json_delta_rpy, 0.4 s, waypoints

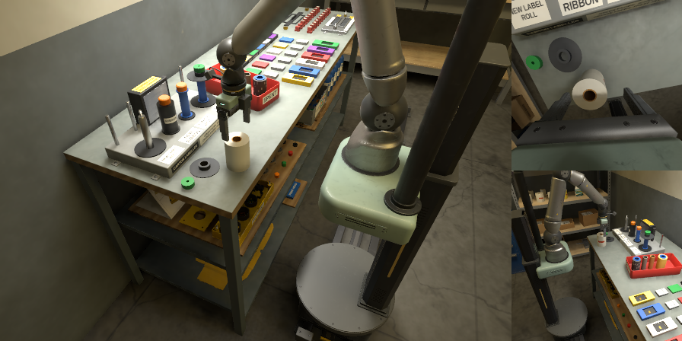R 426 104 990, 0 0 -100, -13 -99 0, 100. Base. Camera 24 815 1546, 32 -67 -67, -91 -42 -1

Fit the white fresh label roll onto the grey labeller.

{"arm": {"position": {"x": -8.1, "y": 16.1, "z": -4.5}, "rotation": {"roll": 0.1, "pitch": 0.2, "yaw": 0.0}}, "base": {"forward": 0.0, "left": 0.1, "turn_left": 0.0}}
